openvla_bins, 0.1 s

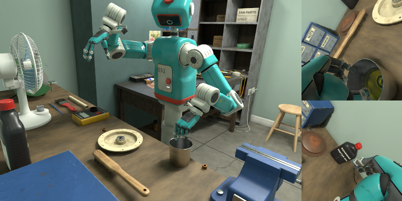R -177 -143 711, -2 94 33, -73 21 -65, 63, tips 10 -8 81, 14 69 82, 3 70 83, -8 70 80, -19 69 68. L 101 122 683, -4 94 35, 85 -15 51, 20, tips 10 -11 82, 10 -52 83, 4 -28 48, -6 -27 42, -14 -26 38. Camera 1288, 2 -95 -33

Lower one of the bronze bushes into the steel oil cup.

128 128 128 128 128 128 255 128 128 128 128 128 128 128 128 128 128 128 128 128 128 128 140 127 123 128 117 124 80 128 128 128 128 128 128 128 128 128 128 128 129 128 128 128
